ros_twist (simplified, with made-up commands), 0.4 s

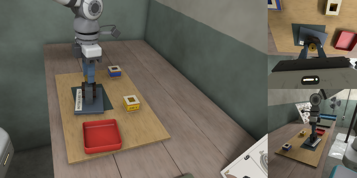R 422 255 957, 0 0 -100, 34 -94 0, 33. Camera 438 -328 1305, 20 81 -56, 98 -17 10

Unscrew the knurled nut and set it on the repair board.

twist: {linear: {x: 0.001, y: 0.001, z: 0.000}, angular: {x: 0.00, y: 0.00, z: -2.06}}
gripper: {position: 0.033}
